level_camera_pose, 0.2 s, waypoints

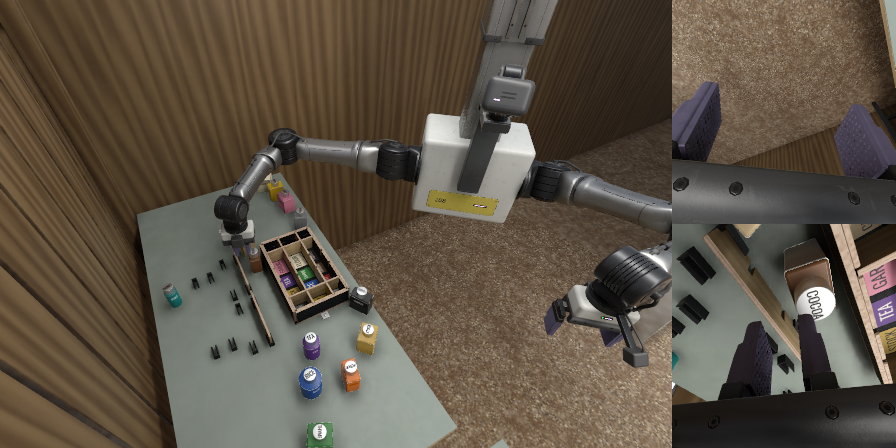R -298 843 749, 0 100 0, 99 0 14, 24. L 479 627 347, 0 100 0, -97 0 23, 94. Camera 961, 0 70 72, 100 0 0
R426711437500600500599500514024 L620657337500600500403500523094

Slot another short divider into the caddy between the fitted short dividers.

R421720435500600500588500547024
